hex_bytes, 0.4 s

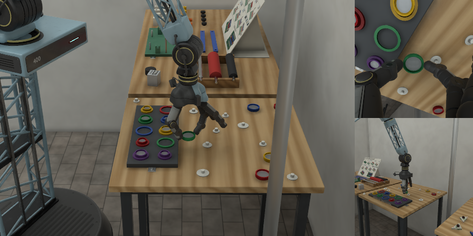R 33 865 1462, 1 100 0, 87 -1 49, 42, tips 0 -34 176, 30 116 164, 0 31 178, -30 116 164. Camera 934, 0 49 87, 100 0 0

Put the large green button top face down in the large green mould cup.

9D058881E800800800D26800800800800800800800800800800800800
